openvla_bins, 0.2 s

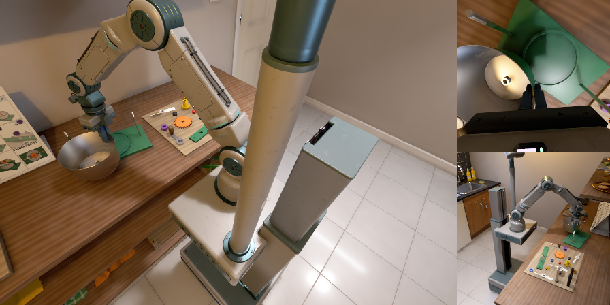R -472 -55 791, -8 74 67, 27 -63 73, 5. Base. Camera 678, 6 -67 -74

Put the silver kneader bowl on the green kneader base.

136 114 142 127 128 128 0 128 128 128
